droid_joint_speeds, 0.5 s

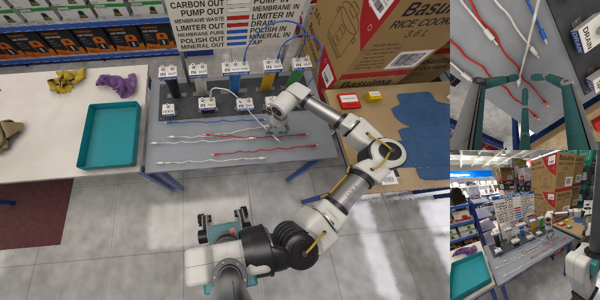R joints 115 62 -111 99 -95 85 -73, 564 -357 837, 9 -18 -98, 32 -92 20, 31, tips 0 -22 199, 19 11 200, -19 11 199. Torso joints 241. Base. Camera 157 -18 1737, 35 -5 -93, -16 -99 0

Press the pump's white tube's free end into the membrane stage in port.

[-0.03, 0.27, -0.02, -0.06, 0.20, -0.06, -0.48, 0.82, 0.000, 0.000, 0.000, 0.000, 0.000, 0.000, 0.000, 0.000, 0.000, 0.001, 0.000, 0.000, 0.000]
